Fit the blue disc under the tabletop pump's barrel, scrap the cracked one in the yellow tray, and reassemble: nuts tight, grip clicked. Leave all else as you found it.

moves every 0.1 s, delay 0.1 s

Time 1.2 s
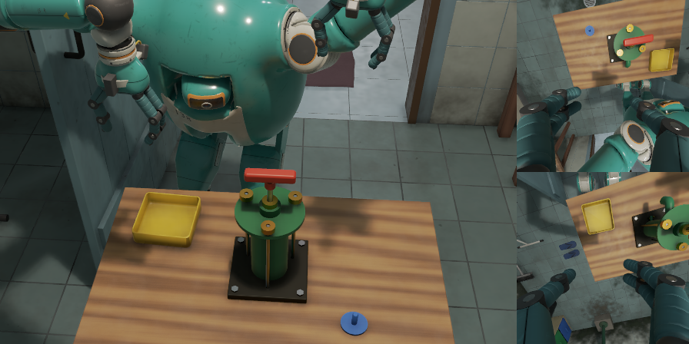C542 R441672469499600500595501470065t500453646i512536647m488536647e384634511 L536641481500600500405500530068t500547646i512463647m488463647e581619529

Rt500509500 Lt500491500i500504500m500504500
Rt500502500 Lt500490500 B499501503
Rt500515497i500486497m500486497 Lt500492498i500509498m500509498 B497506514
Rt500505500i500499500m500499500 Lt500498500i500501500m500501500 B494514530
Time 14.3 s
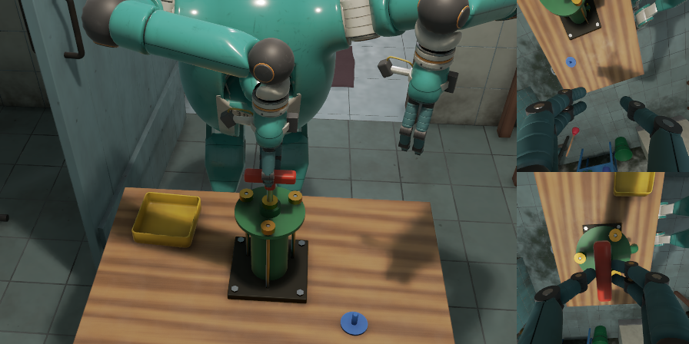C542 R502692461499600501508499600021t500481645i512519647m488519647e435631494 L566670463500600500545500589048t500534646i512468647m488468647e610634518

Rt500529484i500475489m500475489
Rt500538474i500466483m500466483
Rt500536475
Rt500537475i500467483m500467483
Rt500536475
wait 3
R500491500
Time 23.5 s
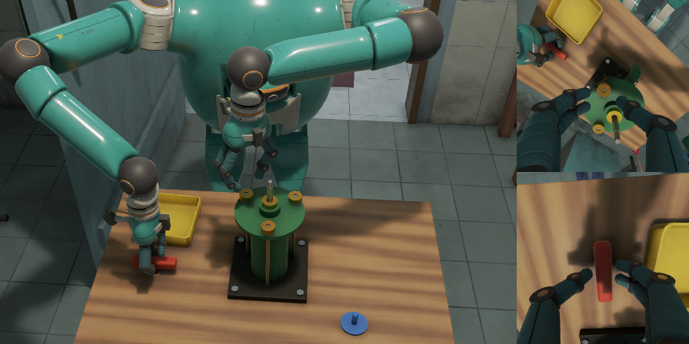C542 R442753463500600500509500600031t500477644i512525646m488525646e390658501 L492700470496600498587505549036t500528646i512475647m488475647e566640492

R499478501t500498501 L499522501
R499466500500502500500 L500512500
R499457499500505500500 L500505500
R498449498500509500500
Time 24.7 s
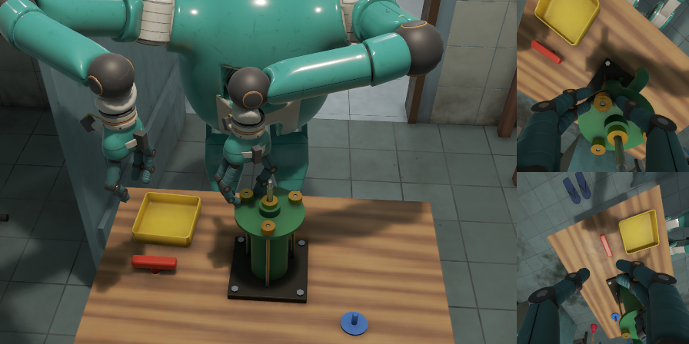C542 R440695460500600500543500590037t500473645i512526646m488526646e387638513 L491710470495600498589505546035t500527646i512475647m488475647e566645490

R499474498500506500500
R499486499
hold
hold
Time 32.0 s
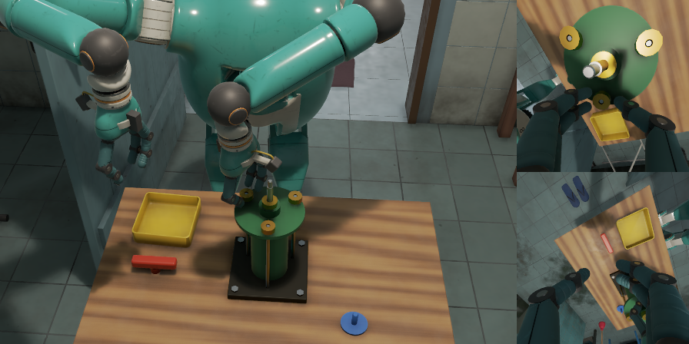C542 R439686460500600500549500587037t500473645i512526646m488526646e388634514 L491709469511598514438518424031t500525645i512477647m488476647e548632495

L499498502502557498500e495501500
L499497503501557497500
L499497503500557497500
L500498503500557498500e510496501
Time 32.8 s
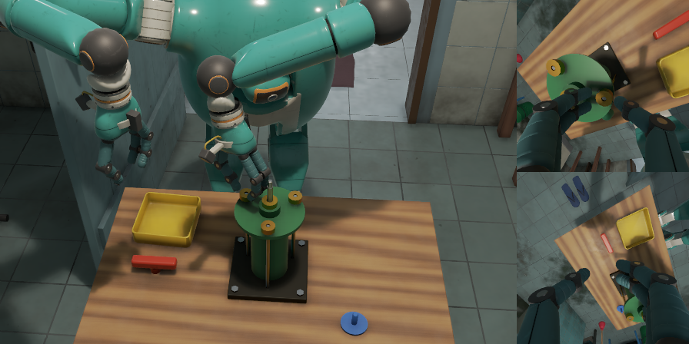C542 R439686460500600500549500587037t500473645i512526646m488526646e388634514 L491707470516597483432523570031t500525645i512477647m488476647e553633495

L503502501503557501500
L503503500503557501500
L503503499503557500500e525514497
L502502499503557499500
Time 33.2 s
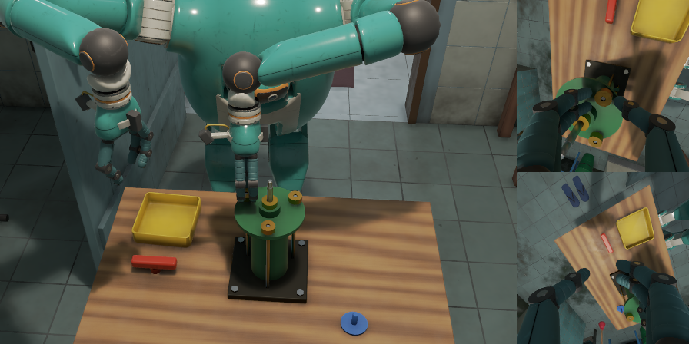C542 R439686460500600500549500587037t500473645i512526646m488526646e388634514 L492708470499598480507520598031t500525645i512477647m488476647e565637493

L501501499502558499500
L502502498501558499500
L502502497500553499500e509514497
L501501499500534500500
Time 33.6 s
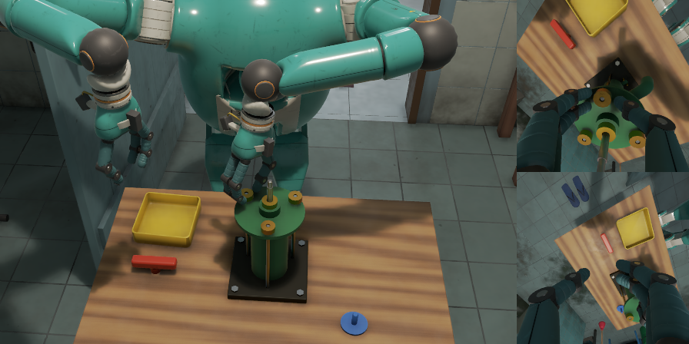C542 R439686460500600500549500587037t500473645i512526646m488526646e388634514 L492709470487599490578517560031t500525645i512477647m488476647e573645492

L499500500500513500500
L500500500
hold
Lt500496500i500505500m500504500
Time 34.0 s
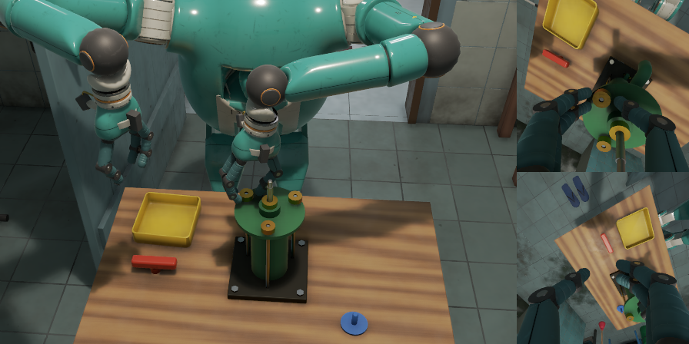C542 R439686460500600500549500587037t500473645i512526646m488526646e388634514 L493709470485599494593516534031t500525645i512477647m488476647e574647491

Lm500505500
Lt500496500i500505500m500505500
L500501500500499500500t500496501i500501500m500505500
L500501500500498500500t500496500m500504500
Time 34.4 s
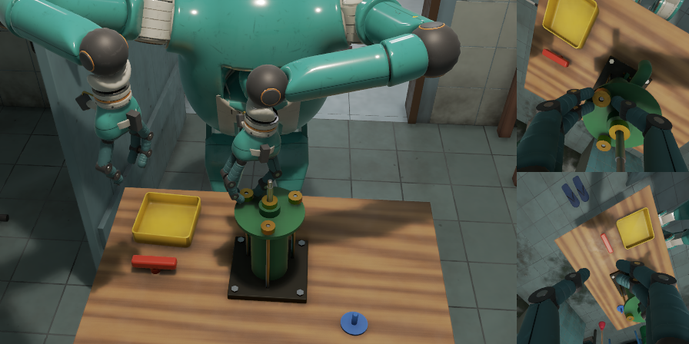C542 R439686460500600500549500587037t500473645i512526646m488526646e388634514 L493709470485599494593516534023t500520645i512480647m488481647e574646491

L500501501500497500500t500497499i500505499m500503499
L500501501500492500500t500489495i500512496m500508496
L499501501500474500500t500486494i500515495m500511496
L499500502500455500500t500486494m500511496
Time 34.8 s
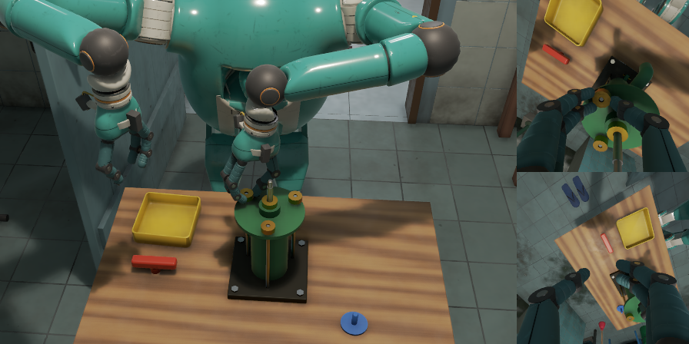C542 R439686460500600500549500587037t500473645i512526646m488526646e388634514 L493709470485599493590517540018t500517645i512481647m488484646e574646491

L498500502500445500500t500484493i500516494m500512496e486484503
L498500501500442500500t500483492i500517494m500512495
L497500501500442500500t500481491i500518493m500513495e478484503
L497500500500442500500t500478489i500520492m500515494
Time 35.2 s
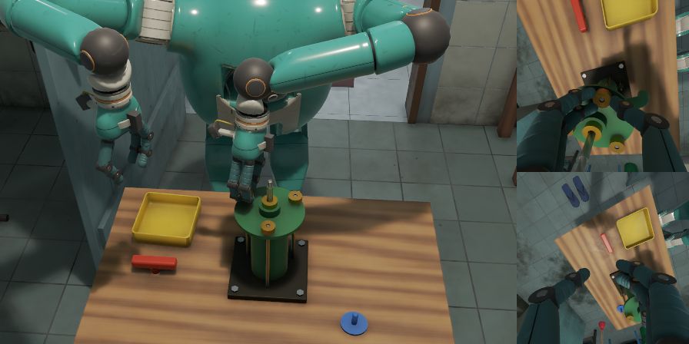C542 R439686460500600500549500587037t500473645i512526646m488526646e388634514 L492709470495599484530516594016t500517644i512482646m488486645e568641492

L497500499500443500500e476488503
L497500498500443500500
L497499497499442500500m500514494
L497499496499442500500e479492504
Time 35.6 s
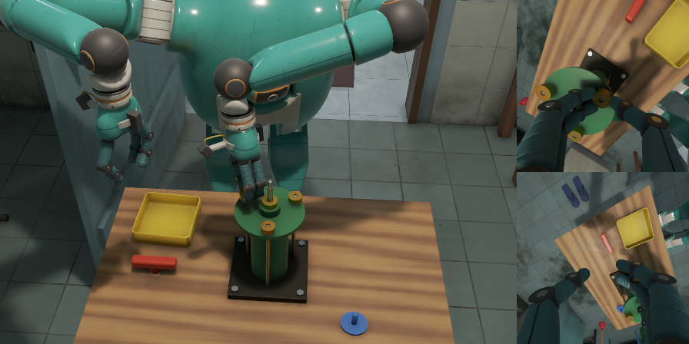C542 R439686460500600500549500587037t500473645i512526646m488526646e388634514 L492709471509599487450516585015t500517644i512482646m488486645e559636494

L498500495499442500500
L499500495499442500500
L500500494499442500500
L500500494499443500500e490498502
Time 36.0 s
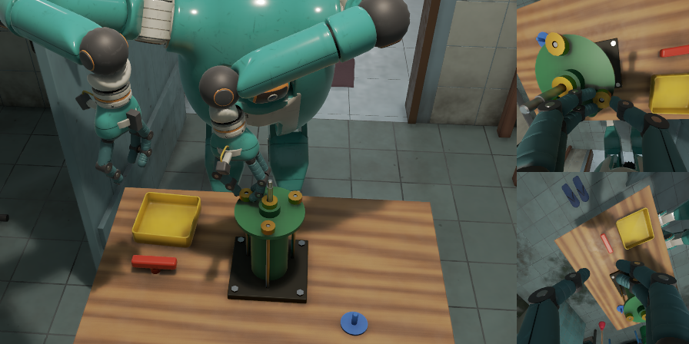C542 R439686460500600500549500587037t500473645i512526646m488526646e388634514 L491709471516599496406516529015t500517644i512482646m488486645e551634495

L501500494499443500500e493497502
L502500494500442500500e498497502
L503500494500442500500e502496502
L504500494500442500500e505495502
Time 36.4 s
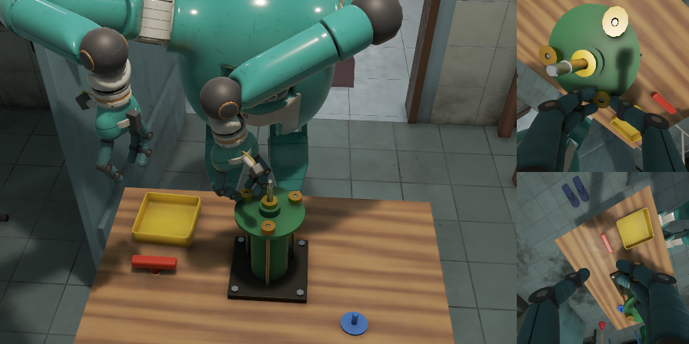C542 R439686460500600500549500587037t500473645i512526646m488526646e388634514 L491709470513599511422516440015t500516644i512482646m488486645e548633495

L505500495499442500500
L505500496499442500500
L506500497500442500500i500521491m500516493
L506499498500446500500e508485508
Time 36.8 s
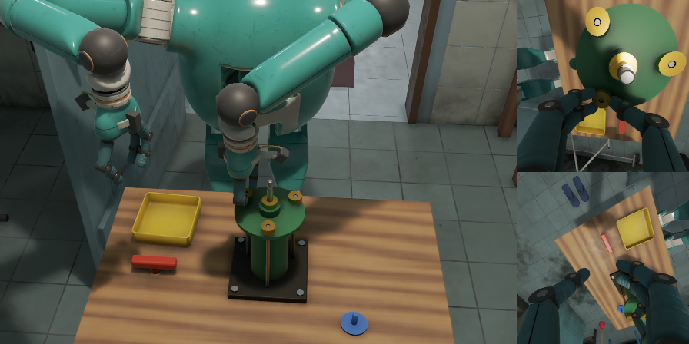C542 R439686460500600500549500587037t500473645i512526646m488526646e388634514 L491709469501599516493516402015t500516644i512482646m488486645e550630497

L505500498500466499500
L504500498500487500500
hold
hold
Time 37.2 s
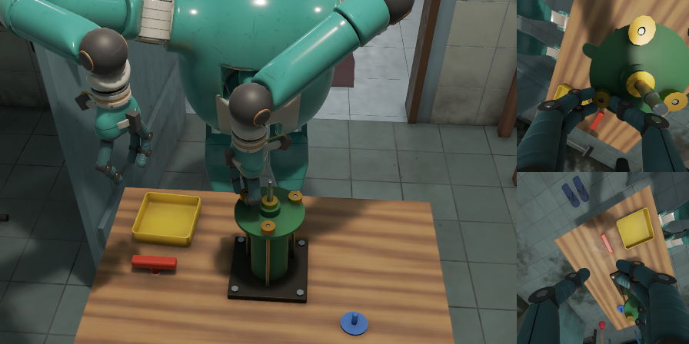C542 R439686460500600500549500587037t500473645i512526646m488526646e388634514 L491709469494599515533516407015t500516644i512482646m488486645e552625499

L503499499t500484493i500517494m500512495
L503499499500501499500t500494498i500506498m500504499
Lt500501500i500499500m500499500
L503498499t500502500i500498500m500498500
L503499500500503500500t500503500i500498500m500497500
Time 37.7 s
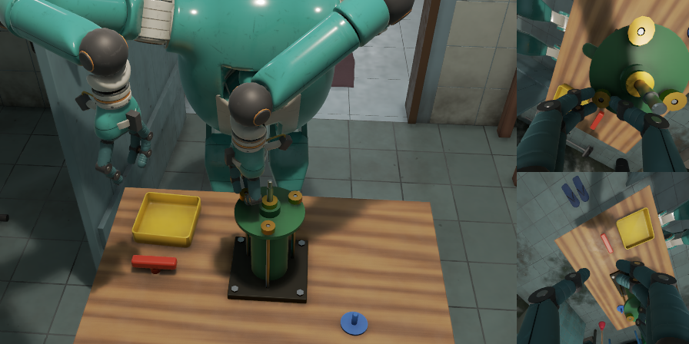C542 R439686460500600500549500587037t500473645i512526646m488526646e388634514 L491709469494599515533516407017t500517644i512481647m488485646e552625499

L502499500500509500500t500504500i500497500m500497500
L500500500501528500500t500503500
L498500499501547500500m500499499
L497500500501556500500
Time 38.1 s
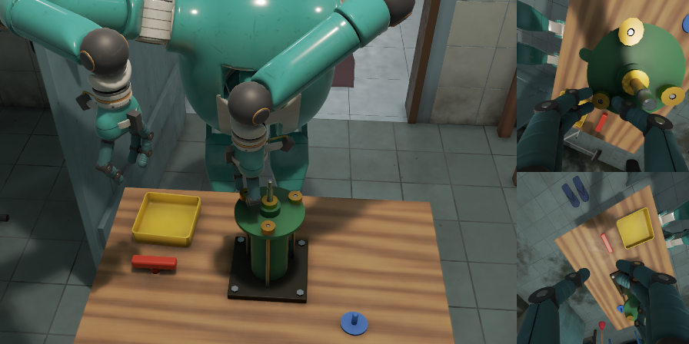C542 R439686460500600500549500587037t500473645i512526646m488526646e388634514 L492709469498599516515516402026t500521644i512477647m488480646e552627498

L497500500501557500500e490511495
L498499501501557500500m500499500
L498498502501557499500t500502501m500498501
L498498502502556498500m500498501e492503500
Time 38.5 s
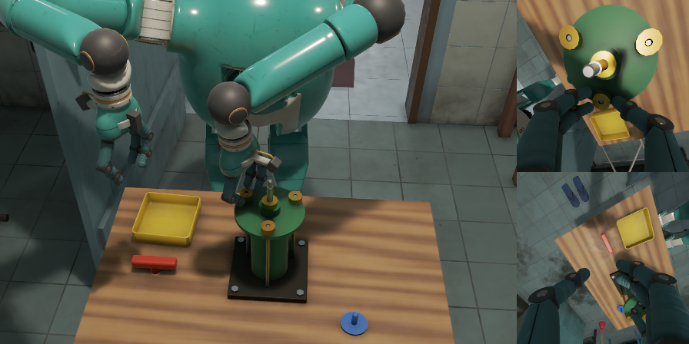C542 R439686460500600500549500587037t500473645i512526646m488526646e388634514 L491709469509599514446517418027t500521644i512476647m488480645e548632495

L498498502502557497500t500502501m500498501
L498497503501558497500t500502500
L499497503500558498500
L501498503500557499500t500501500m500499500e511495501
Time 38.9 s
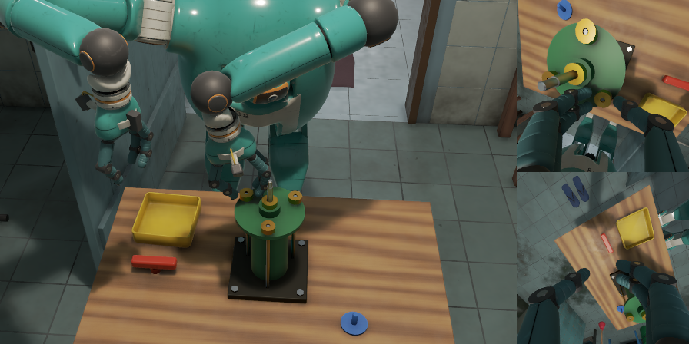C542 R439686460500600500549500587037t500473645i512526646m488526646e388634514 L491707470522598501402522496030t500524645i512476647m488477647e546633495

L501499503500557499500
L502500502500557500500
L502502502501556501500
L502502501502556501500e529506497
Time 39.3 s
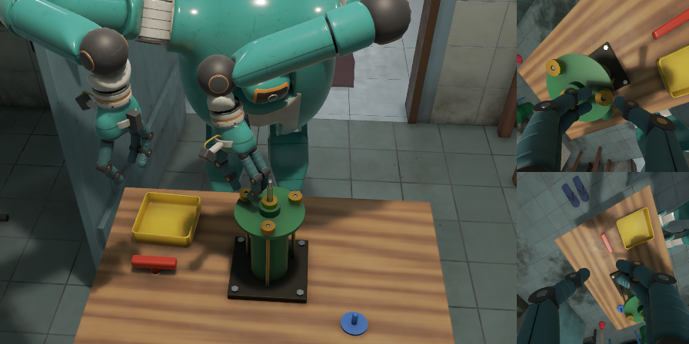C542 R439686460500600500549500587037t500473645i512526646m488526646e388634514 L491707470516597484433523570031t500525645i512476647m488477647e553633495

L503502501503557501500
L503502500503557500500
L503503499503557500500e525514497
L502503498503557499500
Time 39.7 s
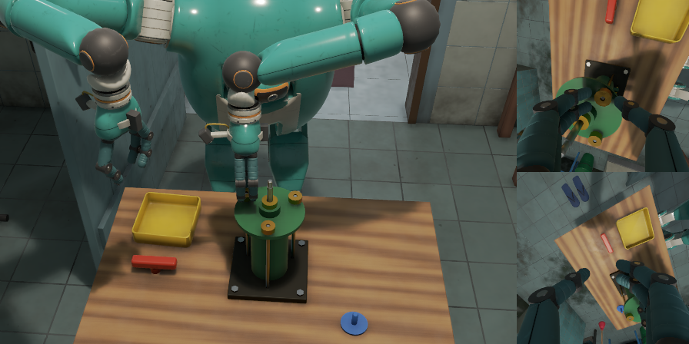C542 R439686460500600500549500587037t500473645i512526646m488526646e388634514 L492708470499598480507520598031t500525645i512476647m488477647e565637493

L502502498502557499500
L502501498501558499500
L501501498500554499500e509514497
L500501499500534500500
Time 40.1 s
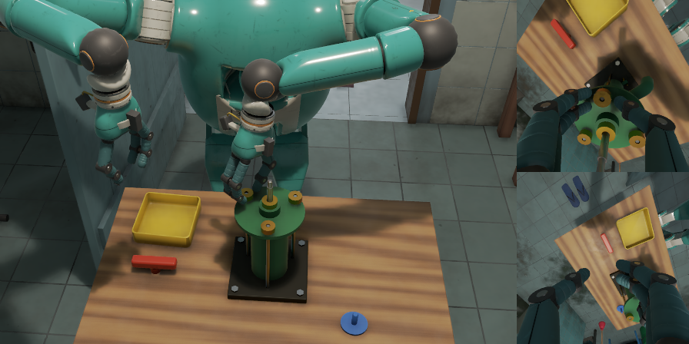C542 R439686460500600500549500587037t500473645i512526646m488526646e388634514 L492709470488599488571517568031t500525645i512476647m488477647e573644492

L500500500500513500500
hold
hold
Lt500496500i500505499m500504500
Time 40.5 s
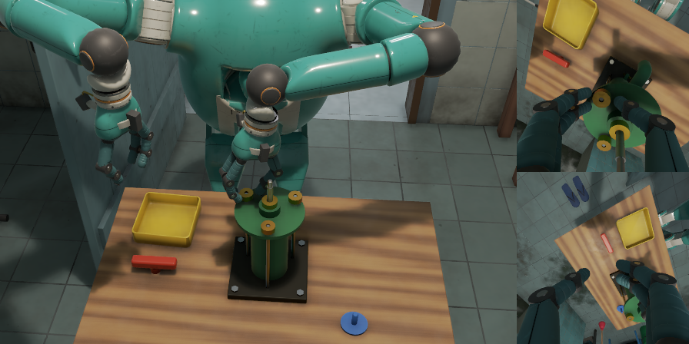C542 R439686460500600500549500587037t500473645i512526646m488526646e388634514 L492709470485599494593516533031t500525645i512476647m488477647e574646491

L500501500500499500500i500506499m500505500
Lt500495500i500506500m500505500
L500501500500498500500t500495500i500501500m500505500
L500501500500497500500t500499500m500501500
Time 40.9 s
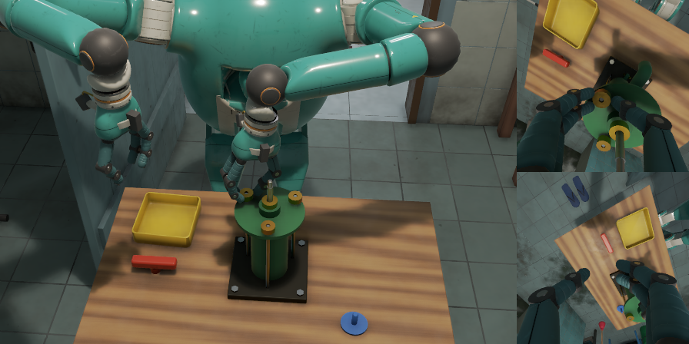C542 R439686460500600500549500587037t500473645i512526646m488526646e388634514 L492709470485599494592517534022t500520645i512480647m488481647e574646491

L500501500500492500500t500492497i500508498m500506498
L499501501500474500500t500483492i500516494m500513494
L499500502500454500500t500479490i500519493m500517493
L498499502500445500500i500518493m500515494e486484503
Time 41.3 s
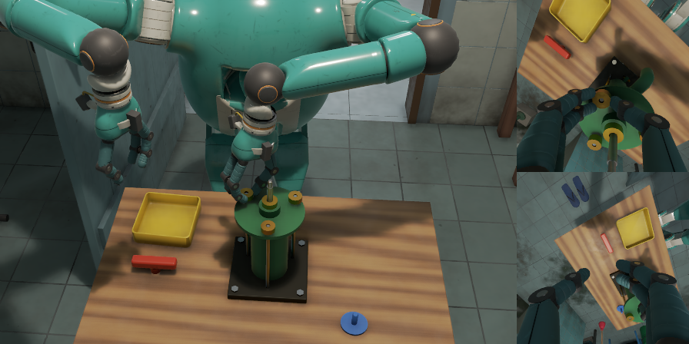C542 R439686460500600500549500587037t500473645i512526646m488526646e388634514 L492709470487599490580516558017t500517644i512482646m488485645e573645491

L498499501500443500500t500477489i500521492m500517493
L497499501500442500500t500474487i500523490m500519492e478484503
L497499500500442500500t500472485i500525489m500521491
L497499499500443500500t500471484e476486504
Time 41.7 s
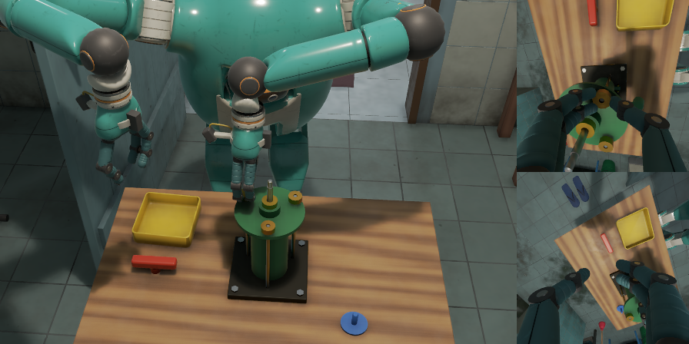C542 R439686460500600500549500587037t500473645i512526646m488526646e388634514 L492709470497599484520516597016t500517644i512483646m488486645e566639493

L497499499500442500500t500472485i500524489m500520491
L497499498499442500500t500473486m500519492
L498499497499442500500i500523490
L498500497499442500500e482495503
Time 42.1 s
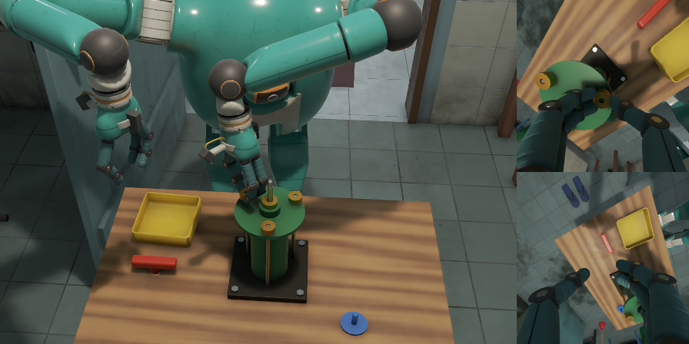C542 R439686460500600500549500587037t500473645i512526646m488526646e388634514 L491709471510599488441516579015t500517644i512483646m488486645e556635494

L499500496499443500500t500474487i500522491m500518492
L499499496500442500500t500475487
L500500495500442500500m500517492e491498502
L501500495499442500500i500521491e494496503
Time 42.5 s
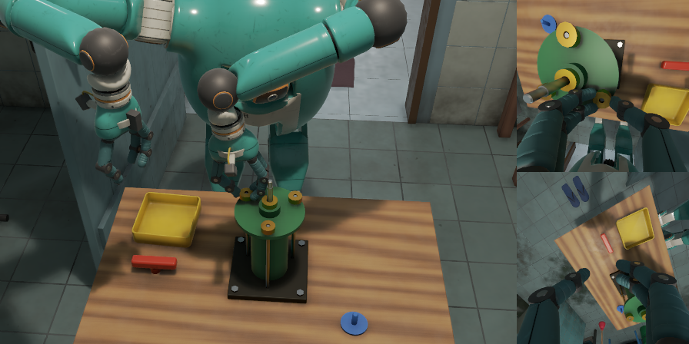C542 R439686460500600500549500587037t500473645i512526646m488526646e388634514 L491709470516599501401516498015t500517644i512483646m488486646e549634495

L502499495499443500500t500476488e498496502
L503500496500443500500e502496502
L503500496500442500500
L504500496500441500500
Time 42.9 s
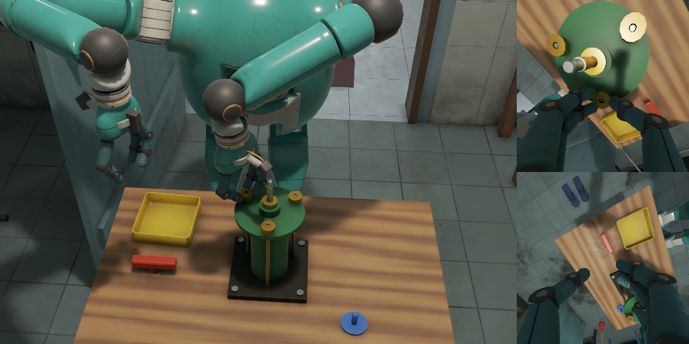C542 R439686460500600500549500587037t500473645i512526646m488526646e388634514 L491709470510599513435516426015t500517644i512483646m488486645e548632496

L504499497500442500500
L505499498500443500500e510486507
L505500498500446500500
L504500499500466500500
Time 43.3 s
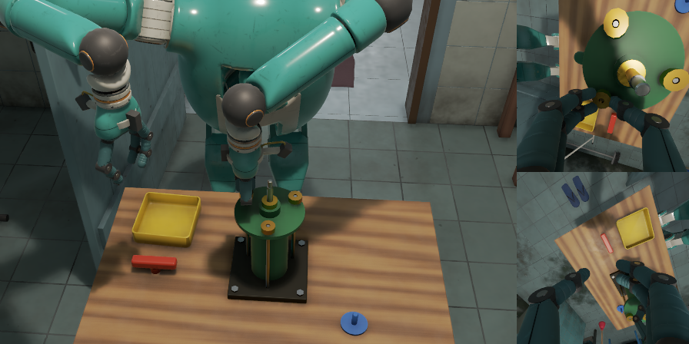C542 R439686460500600500549500587037t500473645i512526646m488526646e388634514 L491709469499599516503516401016t500516644i512483646m488486646e551628498

L503499499500487500500
hold
hold
L500500500500500500500
hold
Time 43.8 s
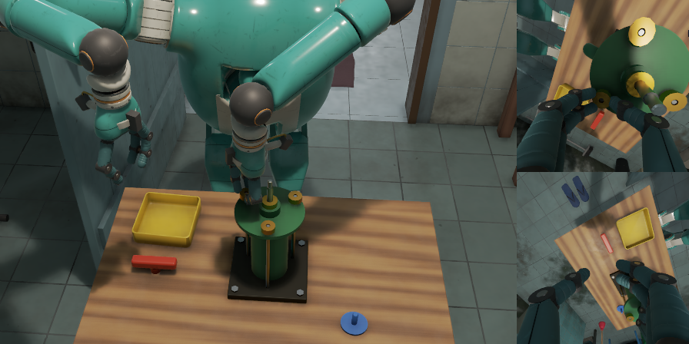C542 R439686460500600500549500587037t500473645i512526646m488526646e388634514 L491709469494599515533516407015t500516644i512482646m488485646e553625499

hold
Li500522490
Lt500479490i500519492m500515494
L502499500t500491497i500508498m500506498
L503499500500501500500t500501500i500499500m500499500
Lt500502500i500498500m500498500
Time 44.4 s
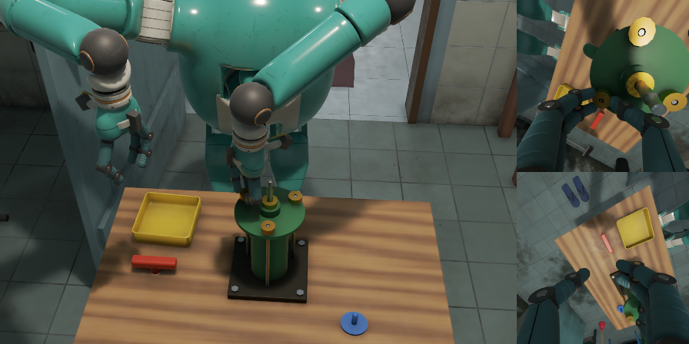C542 R439686460500600500549500587037t500473645i512526646m488526646e388634514 L491709469494599515533516407017t500517644i512482647m488485646e553625499

L502499500t500503500i500498500m500498500
L501499500500503499500t500503500i500497500m500497500
L500499499500506500500t500503500
L499500500500523500500t500501499m500499499
